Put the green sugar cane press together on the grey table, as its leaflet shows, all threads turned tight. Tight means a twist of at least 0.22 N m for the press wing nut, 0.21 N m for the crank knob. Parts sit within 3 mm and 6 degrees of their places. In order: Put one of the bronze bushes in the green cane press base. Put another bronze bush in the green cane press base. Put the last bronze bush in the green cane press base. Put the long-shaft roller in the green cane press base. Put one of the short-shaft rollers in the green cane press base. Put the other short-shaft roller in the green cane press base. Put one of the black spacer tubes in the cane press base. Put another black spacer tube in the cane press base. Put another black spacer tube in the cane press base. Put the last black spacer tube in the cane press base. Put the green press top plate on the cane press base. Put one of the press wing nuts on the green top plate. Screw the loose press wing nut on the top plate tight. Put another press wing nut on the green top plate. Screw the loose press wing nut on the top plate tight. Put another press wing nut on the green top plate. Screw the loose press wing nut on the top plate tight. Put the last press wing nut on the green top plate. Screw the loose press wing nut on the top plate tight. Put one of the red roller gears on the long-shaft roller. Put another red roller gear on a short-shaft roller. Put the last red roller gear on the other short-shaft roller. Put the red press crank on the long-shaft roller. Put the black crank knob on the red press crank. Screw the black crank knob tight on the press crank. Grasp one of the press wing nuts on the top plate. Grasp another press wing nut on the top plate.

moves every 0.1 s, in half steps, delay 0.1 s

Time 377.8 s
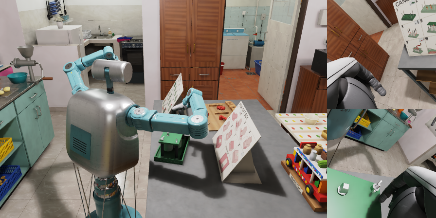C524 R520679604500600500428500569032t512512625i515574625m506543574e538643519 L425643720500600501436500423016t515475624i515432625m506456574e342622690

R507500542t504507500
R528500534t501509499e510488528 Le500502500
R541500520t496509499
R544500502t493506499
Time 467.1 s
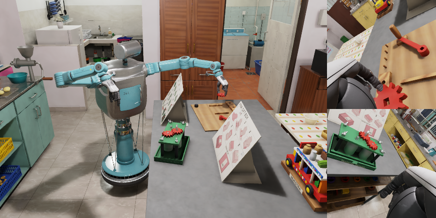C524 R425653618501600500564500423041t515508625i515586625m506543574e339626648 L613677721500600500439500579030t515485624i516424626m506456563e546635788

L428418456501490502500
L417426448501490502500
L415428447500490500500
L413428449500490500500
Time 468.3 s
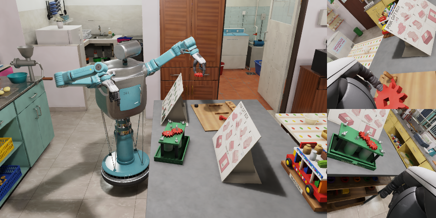C524 R425653619501600500564500423041t515508625i515586625m506543574e339626648 L560628689499600500423499564030t515485624i516424626m506456563e531603775

L413432447500490500500
L408448444500490500500
L402466440500490500500e434474435
L400484438500488500500e432480434
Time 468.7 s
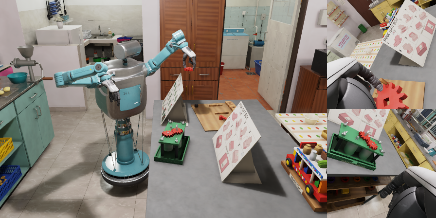C524 R425653618501600500564500423041t515508625i515586625m506543574e340626648 L541616677499600499419499558030t515485624i516424626m506456563e519595761

L398496437500488500500e430490434
L398514437500490500500e432500436
L400528438500488500500e435510439
L402538440500488500500e443524437
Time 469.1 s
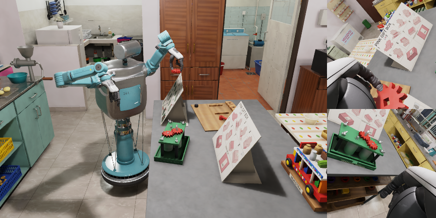C524 R425653618501600500564500423041t515508625i515586625m506543574e340626648 L519616663499600500414499551030t515485624i516424626m506456563e504593746

L404542444498490501500e452536432
L408552444498490501500e454550432
L418564450500490500500e456554438
L445584467
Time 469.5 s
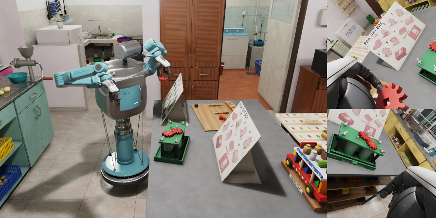C524 R425653618501600500564500423041t515508625i515586625m506543574e340626648 L498627651499600499410499543030t515485624i516424626m506456563e493600732

L478600487500498500500e537542484
L498594499
L500576500
L498552501
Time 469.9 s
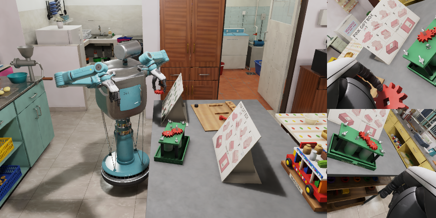C524 R425653618501600500564500423041t515508625i515586625m506543574e339626648 L493647647499600499409499542030t515485624i516424626m506456563e496610726

L499532502
L501514502
L500504500
hold
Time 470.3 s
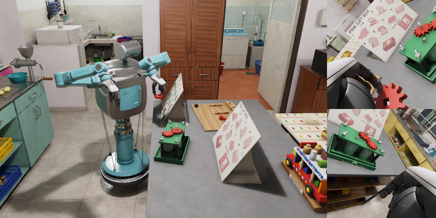C524 R425653618501600500564500423041t515508625i515586625m506543574e339626648 L493653648499600499409499542030t515485624i516424626m506456563e500613726

hold
B500499500
B502495503
B506488508
B510480514
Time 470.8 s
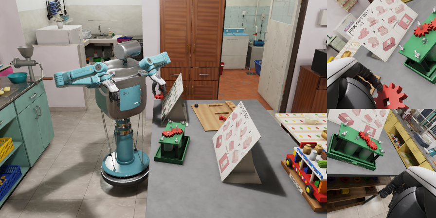C524 R425653618501600500564499423041t515508625i515586625m506543574e339626647 L493653647499600499409499541030t515485624i516424626m506456563e499613725

B514471519
B517464523
B520458528
B523452532
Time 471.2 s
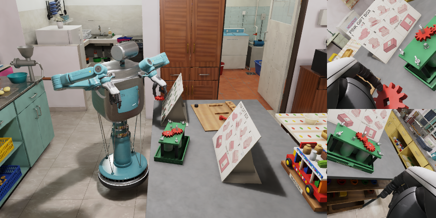C524 R428653607501600500568500427041t515508625i515586625m506543574e341626631 L494653640499600499407499536030t515485624i516424626m506456563e496613718

B526447535
B528444537
B529442538
B530441539
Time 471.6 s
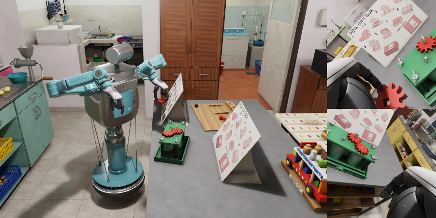C524 R434653586501600500576500435041t515508625i515586625m506543574e345626601 L497653626499600499404499526030t515485624i516424626m506456563e491613704

B530441540
B529442539
B528444538
B526447535
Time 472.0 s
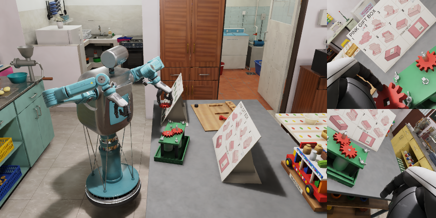C524 R445653562501600501583500444041t515508625i515586625m506543574e355626567 L502653610499600499401499514030t515485624i516424626m506456563e486613687

B524451532
B521457529
B518463525
B514470520
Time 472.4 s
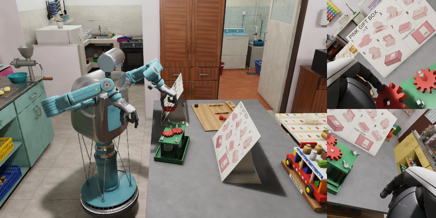C524 R456653544501600501588500453041t515508625i515586625m506543574e366626539 L508653597499600499400499504030t515485624i516424626m506456563e485613672

B510478514
B507486509
hold
hold
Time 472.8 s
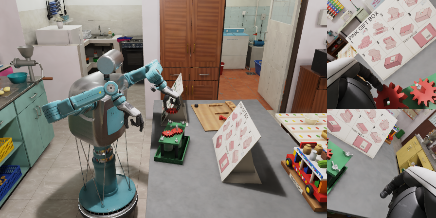C524 R462653536501600501591500457041t515508625i515586625m506543574e372626527 L511653591499600499400499499030t515485624i516424626m506456563e484613665

hold
hold
hold
hold
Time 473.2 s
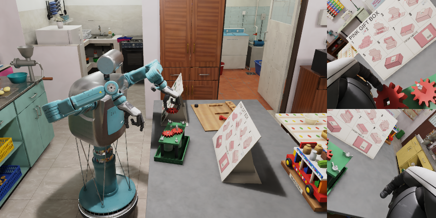C524 R462653536501600501591500458041t515508625i515586625m506543574e372626527 L511653592499600499400499499030t515485624i516424626m506456563e484613665

hold
L498512499e507512502
L495528497e515526500
L495546497
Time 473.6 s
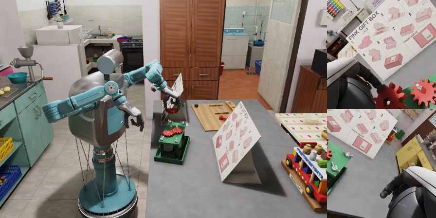C524 R462653536501600501591500458041t515508625i515586625m506543574e372626527 L511654591499600498400499499030t515485624i516424626m506456563e485614665

L495556497
L495556497
L495550497
Re500500500 L498538499e512530499
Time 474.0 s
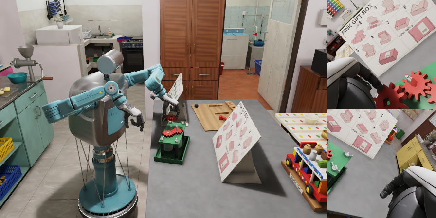C524 R462653536501600501591500458041t515508625i515586625m506543574e372626527 L510665591499600499400499499030t515485624i516424626m506456563e488620665

L500524500e510526499
L500510500e506516498
Le501506498
hold
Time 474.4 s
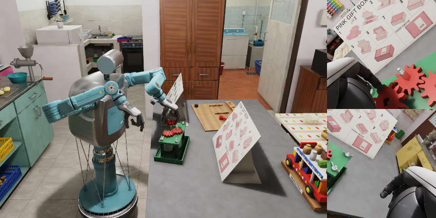C524 R462653536501600501591500458041t515508625i515586625m506543574e372626527 L510671590499600498400499499030t515485624i516424626m506456563e490625664

hold
hold
hold
L501502502
L502506501
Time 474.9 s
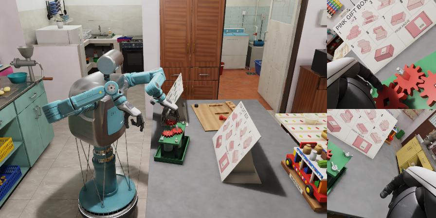C524 R462653536501600501591500458041t515508625i515586625m506543574e372626527 L510671590499600499400499499030t515485624i516424626m506456563e490626664

L502508501
L502510501
L500510500
L500510500
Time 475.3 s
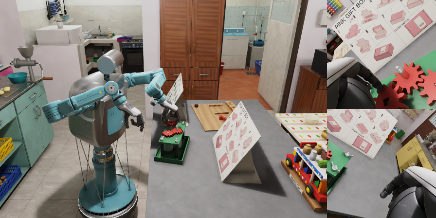C524 R462653536501600501591500458041t515508625i515586625m506543574e372626527 L510673591499600499400499499030t515485624i516424626m506456563e491627665

L498508501499500498500
L500504500
L500502500
L500502500
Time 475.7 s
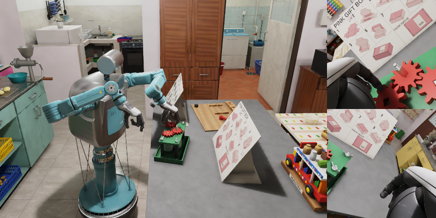C524 R462653536501600501591500458041t515508625i515586625m506543574e372626527 L510675591500600498400500499030t515485624i516424626m506456563e491628665

L500502500
hold
L500500500500496500500
L498502501500490500500
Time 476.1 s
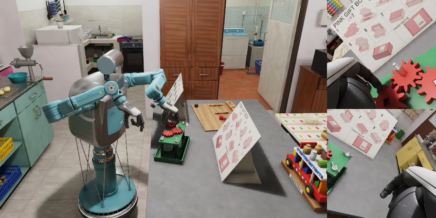C524 R462653536501600501591500458041t515508625i515586625m506543574e372626527 L510676591500600498400500499030t515485624i516424626m506456563e491628665

L498502501500500500500
L500502500500514500500
L502500499500510500500
L500500500500496500500
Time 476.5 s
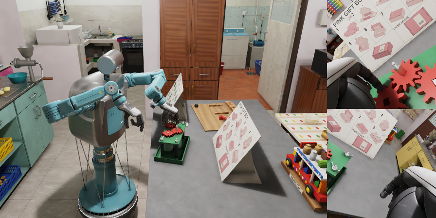C524 R462653536501600501591500458041t515508625i515586625m506543574e372626527 L510677591500600498400500500030t515485624i516424626m506456563e491628665

L498502501500492500500
L500502500500498500500
L500504500
L500506500
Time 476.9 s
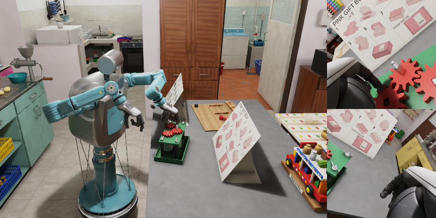C524 R462653536501600501591500458041t515508625i515586625m506543574e372626527 L510677591500600498400500498030t515485624i516424626m506456563e491629664

L500508500
L500508500
L500506500
hold
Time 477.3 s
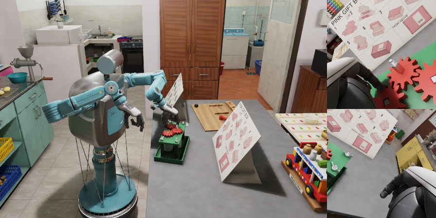C524 R462653536501600501591500458041t515508625i515586625m506543574e372626527 L510679591500600498400500498030t515485624i516424626m506456563e492630664

hold
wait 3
L501500502
hold
hold
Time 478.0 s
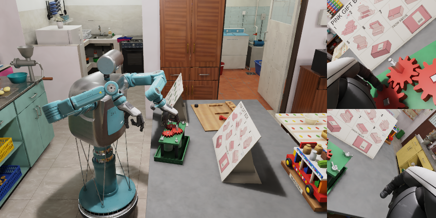C524 R462653536501600501591500458041t515508625i515586625m506543574e372626527 L510679591500600498400500498030t515485624i516424626m506456563e492630664

L500502500m500499499
Lt500489499i500510498m500499501
Lt500498500i500501500m500500506
Lt500506500i499493500m500499508
Lt500507500i500491500m500501510
Lt500507500i500491500
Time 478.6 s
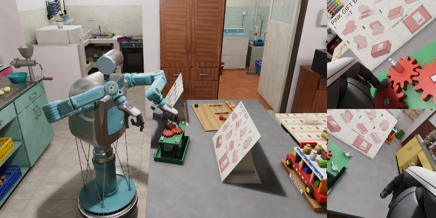C524 R462653536501600501591500458041t515508625i515586625m506543574e372626527 L510679591500600498400500498033t515486624i515422626m506456568e492630664

Lt500505500
Lt500502500i500499500
Lt500499500
hold
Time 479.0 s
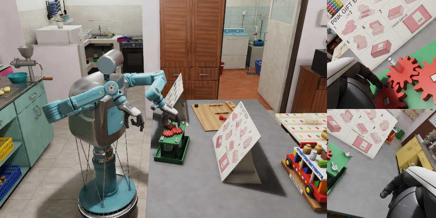C524 R462653536501600501591500458041t515508625i515586625m506543574e372626527 L510680591500600498400500498042t515492624i515414626m506456574e492630664

Lt500499500
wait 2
R498502484 L501482502
R492502465500498500500 L502462506500502500500
R488504443500496500500 L504448524500504500500
R486504427500494500500 L511444547500506500500
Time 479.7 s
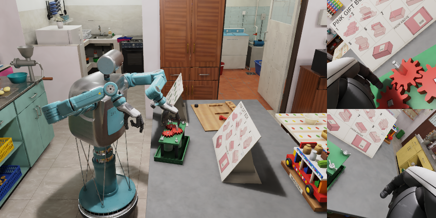C524 R461653533501600501591500458041t515508625i515586625m506543574e371628526 L510676591500600498400500499042t515492624i515414626m506456574e492628665

R484506413498494501500 L518446574501510502500
R483506407498494501500 L524450593501512502500
R485506417498494501500 L526452603500514500500e534476609
R487504431500496500500 L525452605500514500500e525478613
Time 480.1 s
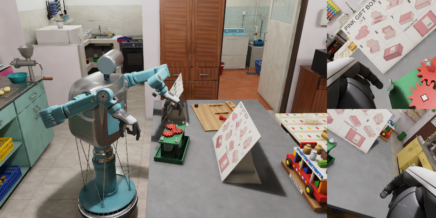C524 R458654515500600500593500462041t515508625i515586625m506543574e368633526 L514664606500600498400500506042t515492624i515414626m506456574e498623681

R491502453500498500500 L525452605502514501500e516484612
R494502471498498501500 L527454605502514501500e507488608
R498500486 L526454603502514501500
R499500496 L524454603501514502500
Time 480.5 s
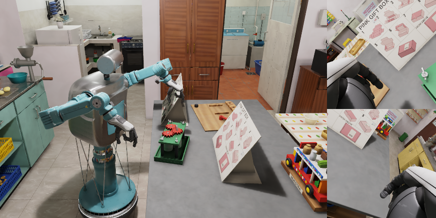C524 R456655503500600500594500465041t515508625i515586625m506543574e368633526 L519654629500600498401500517042t515492624i515414626m506456574e502619706

L524452603500514500500
L525454605502512499500
L525462607502514501500
L527470607502514501500e472518593
